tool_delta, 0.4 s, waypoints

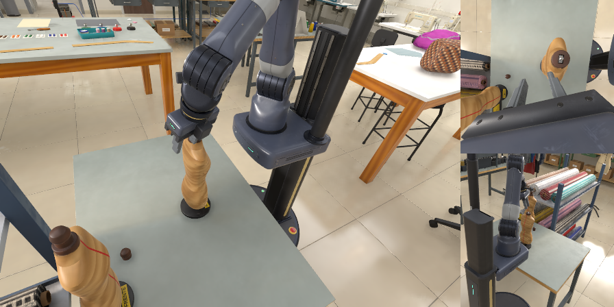R -80 364 455, -25 93 27, 67 -4 74, 43. Base. Camera 1448, 6 65 76, 100 -9 0

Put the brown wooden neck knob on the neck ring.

R480398603493480547500 B500500500
